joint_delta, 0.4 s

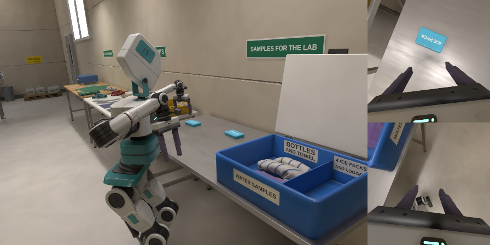R joints 139 76 -106 138 -72 103 93, 309 -313 212, 18 -11 -98, -53 -84 0, 69. L joints 103 123 -82 94 -105 101 43, 146 728 138, 5 20 -98, 97 -24 0, 112. Torso joints 301. Base. Camera 601 -1379 687, -20 94 -28, 98 19 -7

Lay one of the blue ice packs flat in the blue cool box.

R501500500499501501500500 L463444480451466462678500 T499 B500500500
